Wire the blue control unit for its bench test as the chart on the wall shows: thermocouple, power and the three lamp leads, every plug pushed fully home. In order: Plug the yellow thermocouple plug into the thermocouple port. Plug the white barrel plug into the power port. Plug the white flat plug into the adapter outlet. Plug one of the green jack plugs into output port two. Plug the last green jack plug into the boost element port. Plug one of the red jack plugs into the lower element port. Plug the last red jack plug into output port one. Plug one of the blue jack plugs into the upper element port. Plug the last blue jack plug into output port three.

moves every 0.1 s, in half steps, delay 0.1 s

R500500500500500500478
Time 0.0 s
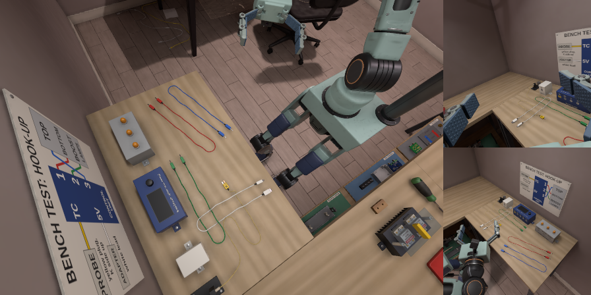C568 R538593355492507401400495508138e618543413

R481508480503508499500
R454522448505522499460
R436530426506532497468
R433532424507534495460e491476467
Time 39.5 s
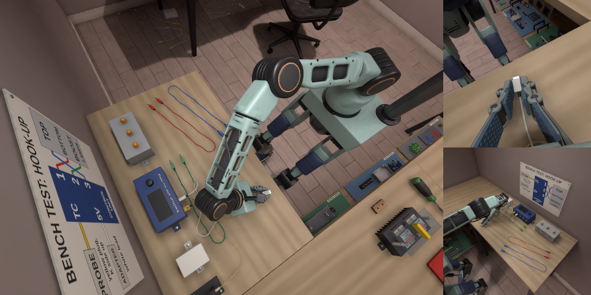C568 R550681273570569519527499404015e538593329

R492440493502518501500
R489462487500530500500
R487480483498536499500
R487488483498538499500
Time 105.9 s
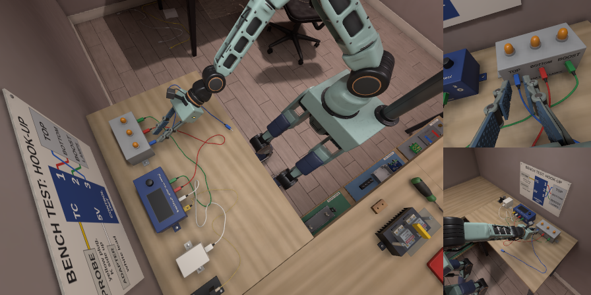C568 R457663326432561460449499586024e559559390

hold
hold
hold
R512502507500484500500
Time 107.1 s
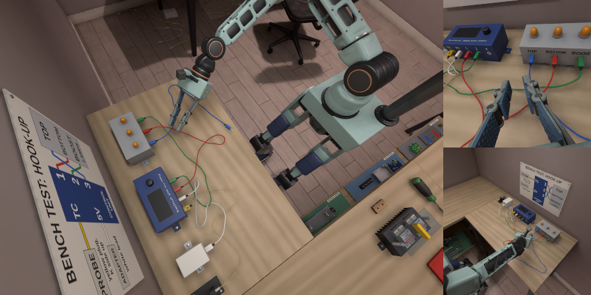C568 R469661335457562434416499554024e570587424

R529502517499462497503e498564515
R528502519501462498500
R528502519500462500500
R528502519498462499500
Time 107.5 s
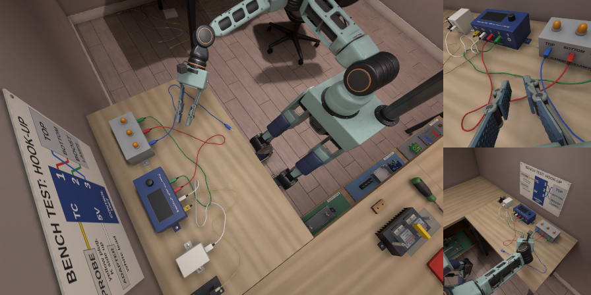C568 R476661340477562425404499528027e570601428

R528502519499462497500
R528502519501464498500
R528500519501464498500e471520479
R529500521500462500500
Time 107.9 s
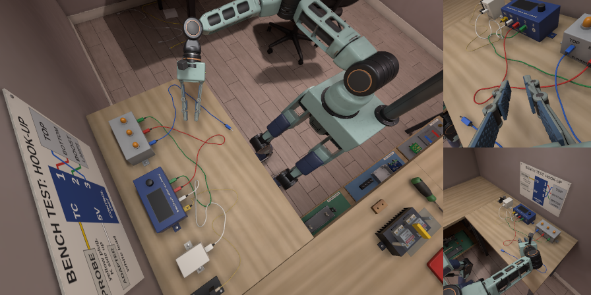C568 R482662344499562422400499500027e565606425

R527500520500462500500
R527500520501462498500
R527502520501464498500
R527502520501464498500
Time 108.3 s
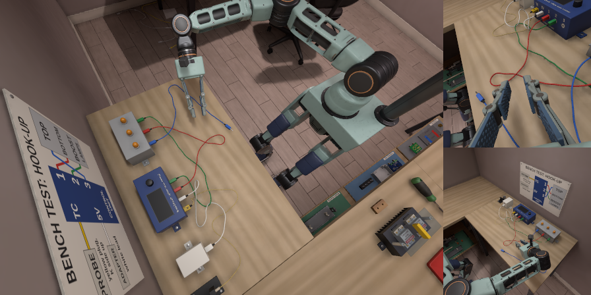C568 R488662349521562425404499472027e559609420

R529500521501462498503e468506463
R529502521503462499500e465510464
R529504521503462499500
R531508518500462500500
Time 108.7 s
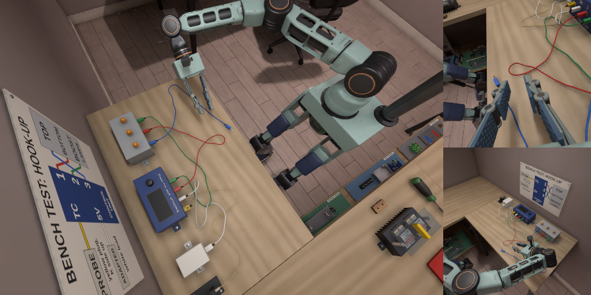C568 R494662354541563434415500447030e552610413

R533518514501464498500
R533534503501474498500
R533548491500484500500
R521534491500492500500
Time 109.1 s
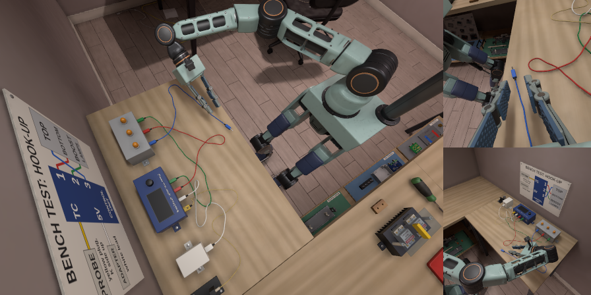C568 R501666356557563446431500427030e548612407

R506512497
hold
hold
R517510487
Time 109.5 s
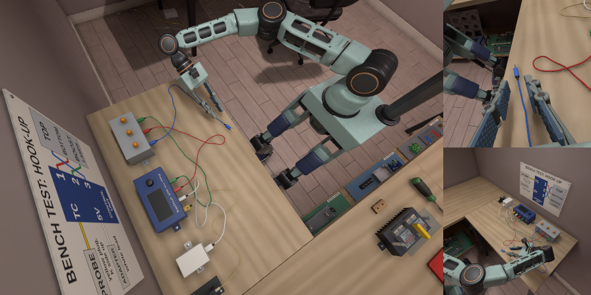C568 R504671355558563448434500425030e548614408

R532522472
R537526468
R533526471500500500500
R528526475e513514514
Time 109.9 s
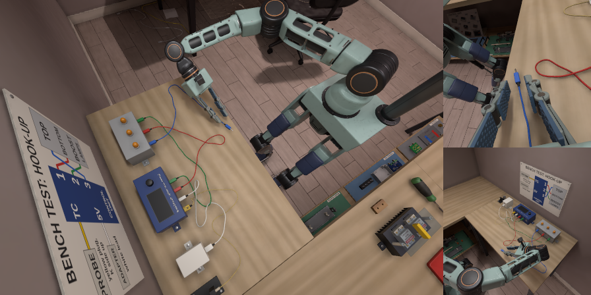C568 R510675350558563449434500425030e551614412

R524526479500498500500e512518511
R514522487
R508518493500500500500
hold
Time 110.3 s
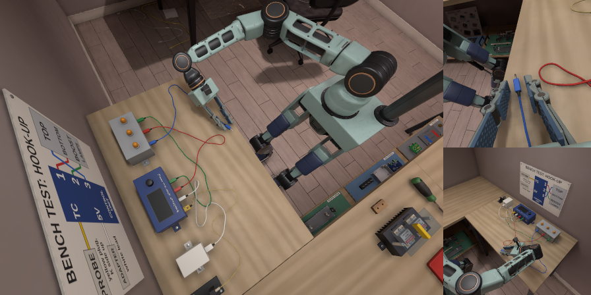C568 R515681346559563449435500424030e553617414

R503508499
R503508499501500498470
hold
hold
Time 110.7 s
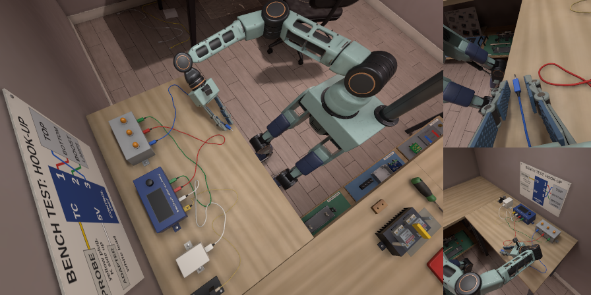C568 R515681346558563448434499425030e553617414

hold
hold
hold
hold
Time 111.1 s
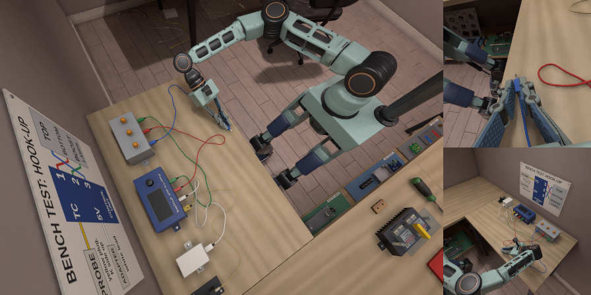C568 R515681345558563448434499425010e553617414

hold
R502474501503500499500
R499442497503504499500
R489438487502516501500
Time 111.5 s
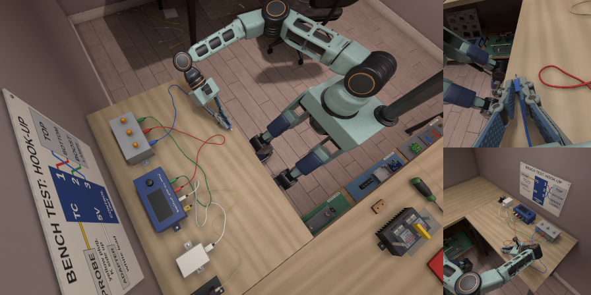C568 R515677345558563449434500425010e553616414

R480460475500530500500
R476478470497536501500
R477490468497538501500e525502528
R477498468499538502500
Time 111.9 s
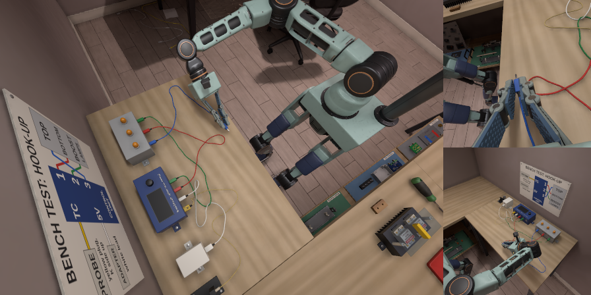C568 R511669340546563438419500441010e557609418

R476502470500536500500
R476500470500536500500
R476498470499538502500
R478498471499538502500e530492524
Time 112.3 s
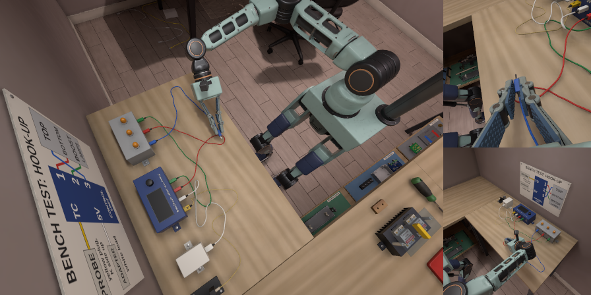C568 R506669333527563427406500465010e563608423

R476500470499536502500e524492518
R474500469500536500500e522484515
R477500473502536501500e517478510
R477498473501538503500e519476511
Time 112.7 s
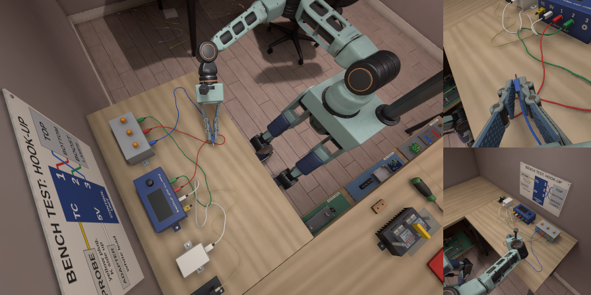C568 R500668326506563423400500493010e568605427

R478498471499536502500e513468505
R475498472500536500500e503458495
R476500470500536500500
R478498471502536501500
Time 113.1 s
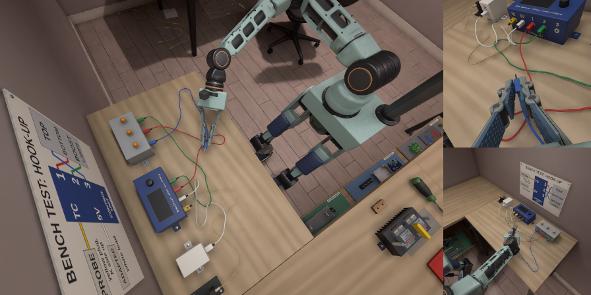C568 R495668320484563424402500520010e570598428

R477498473502536501500
R474498473500536500500
R474498473499538502500
R477498473501538503500
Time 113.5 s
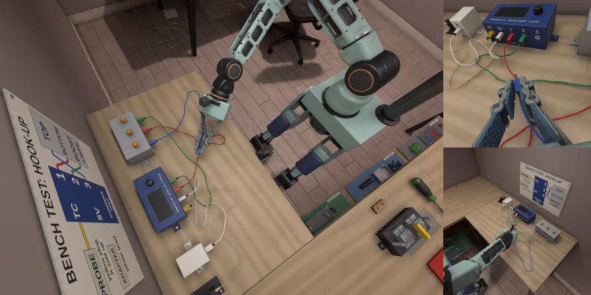C568 R490668314464563431411500546010e567582420

R477498473502536501500
R474496473502536501500
R473496475502538501500
R471498474502538501500
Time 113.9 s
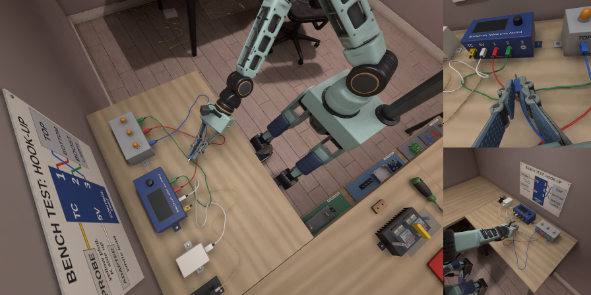C568 R485668307447562443427500568010e560562398

R469502470502536501500e481456369
R462510469502530501500
R459518467502522501500
R459520472502512501500
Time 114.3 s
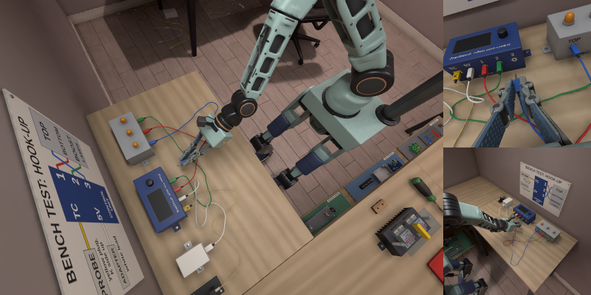C568 R478669301434562458445500584010e556554372

R466514478
R482506487
hold
R500500500
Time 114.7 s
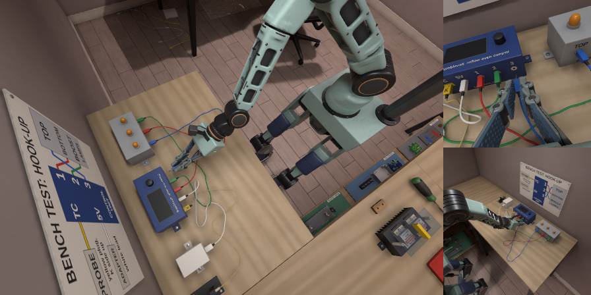C568 R472672296433562460448499586010e552557364

hold
R500500500
R494500494498500499500
R485498489
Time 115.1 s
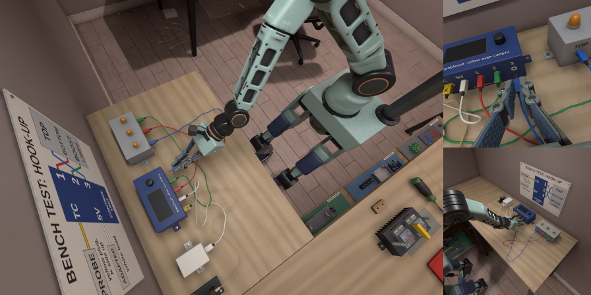C568 R472671296433562460448499586010e552557364

R484500491
R486500492
R486500492
R486500492
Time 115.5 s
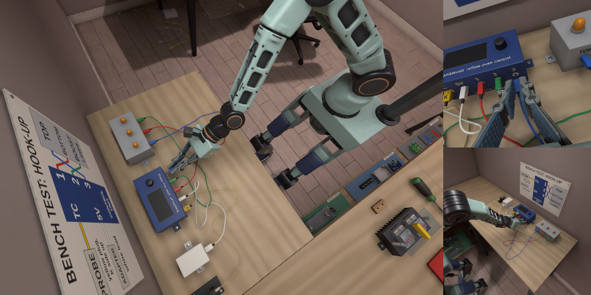C568 R469671294433562460448500586010e551558363

hold
R493500496
hold
hold
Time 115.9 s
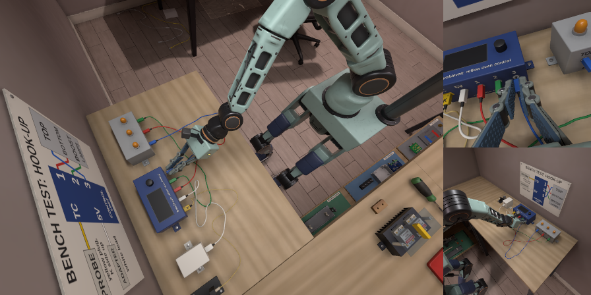C568 R468671294433563460448500586010e550559362

R491498495499500502500
R484496491
R481496489498500503500
R477494487
R474494485
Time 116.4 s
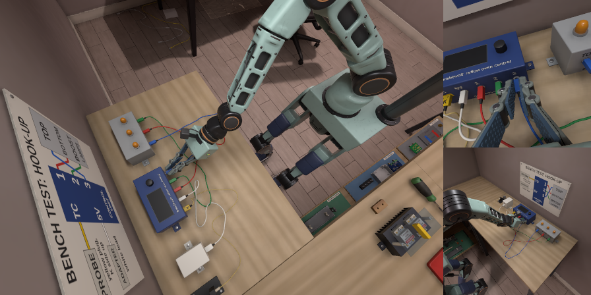C568 R467671293433563460448500586010e550559362

R474492485499500506500
R477492487
R479492488
R484494491
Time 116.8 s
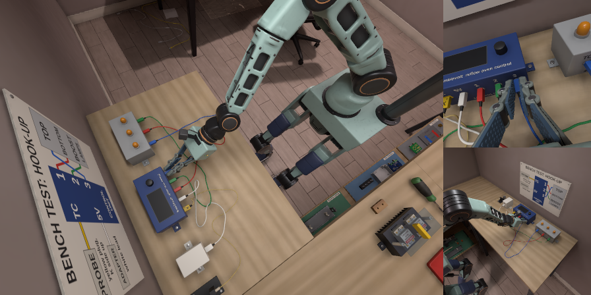C568 R466671293434563460448500586010e550559361

R490496494497500505500
R497496498498500503500
R502498501499500502500
hold
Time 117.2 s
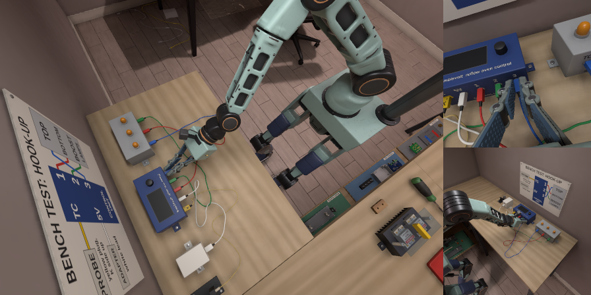C568 R466671293433562459448500586010e550559362

R502498501500500500500
hold
hold
R502498501500500500514
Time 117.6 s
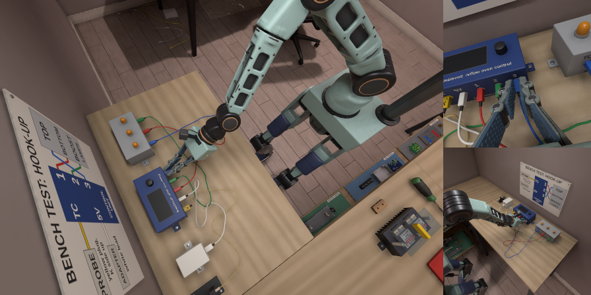C568 R466671293433563460448500586010e550559362

hold
hold
hold
R503498502
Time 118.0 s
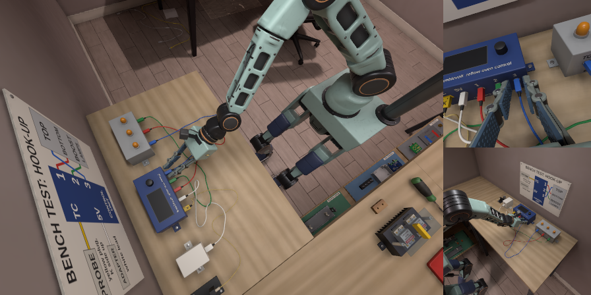C568 R466671293433563460448500586024e550559362

R516486509
R529470517500500500516e529466510
R543454525e544450516
R552444530500500500529e557442521
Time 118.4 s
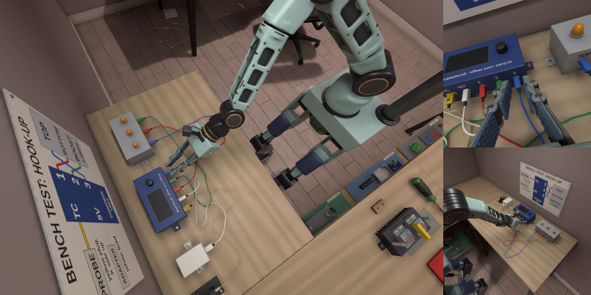C568 R470668295433563460448500586027e553555363

R554440534e565440524
R556440535500500500521e570444527
R557438533e574450536
R554444531498500499500e574456531
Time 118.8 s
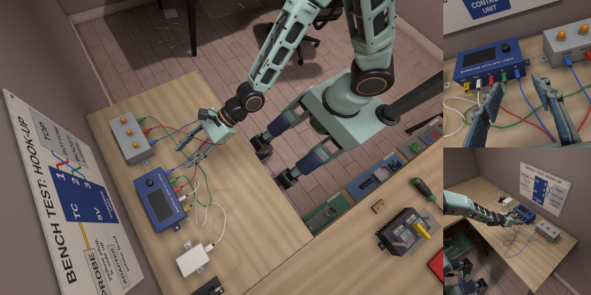C568 R481655302433562460448499586061e567543368

R531468518e547474515
R509490505e515492506
Re501500503
hold
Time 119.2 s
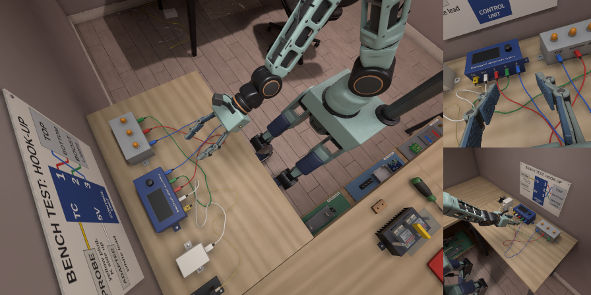C568 R489648306433562459448500586071e577536373

hold
R500500500
hold
hold
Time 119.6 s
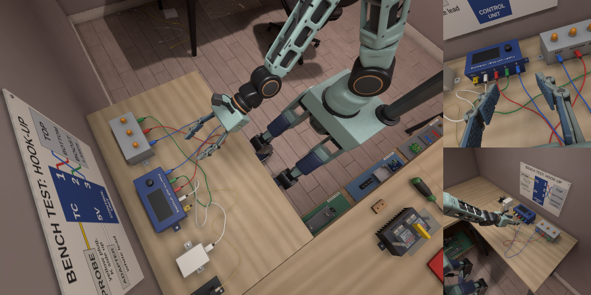C568 R489648306433562459448500586071e577537373

hold
hold
hold
hold
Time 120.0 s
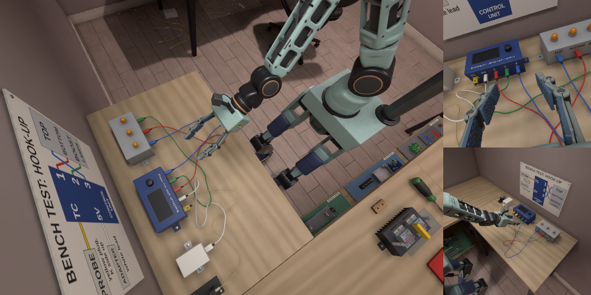C568 R489648307433562459448500586071e577537373

done
